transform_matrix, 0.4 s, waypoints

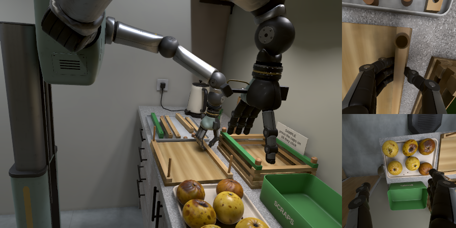R 505 -454 302, 0 0 -100, 0 100 0, 126, tips 0 -75 145, 23 74 147, 0 74 147, -23 74 147. L 606 77 36, -7 -3 -100, 100 6 -7, 16, tips 0 18 144, 23 -16 146, 0 -16 146, -23 -16 146. Base. Camera 198 -934 521, 21 93 -31, 98 -19 8
right matrix: -1.000 0.000 -0.002 0.505 0.000 1.000 0.001 -0.454 0.002 0.001 -1.000 0.302; gripper: 0.126; thumb: 0.000 -0.075 0.145; index: 0.023 0.074 0.147; middle: 0.000 0.074 0.147; ring: -0.023 0.074 0.147
left matrix: -0.061 0.996 -0.072 0.606 0.998 0.059 -0.029 0.077 -0.025 -0.074 -0.997 0.036; gripper: 0.016; thumb: 0.000 0.018 0.144; index: 0.023 -0.016 0.146; middle: 0.000 -0.016 0.146; ring: -0.023 -0.016 0.146
base: 0.000 0.000 0.000

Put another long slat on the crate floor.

right matrix: -1.000 0.000 -0.002 0.505 0.000 1.000 0.000 -0.454 0.002 0.000 -1.000 0.301
left matrix: -0.061 0.996 -0.071 0.606 0.998 0.059 -0.030 0.077 -0.026 -0.072 -0.997 0.033; gripper: 0.001; thumb: 0.000 0.005 0.139; index: 0.023 -0.009 0.144; middle: 0.000 -0.009 0.144; ring: -0.023 -0.009 0.143
